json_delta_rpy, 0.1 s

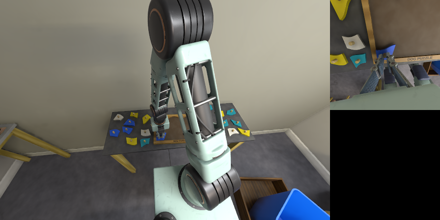R 327 123 58, 0 0 -100, 12 -99 0, 11. Base. Camera -5 127 741, 62 -6 -78, -10 -99 0

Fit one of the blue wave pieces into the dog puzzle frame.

{"arm": {"position": {"x": -0.7, "y": 0.3, "z": -2.0}, "grip": 0.05}}
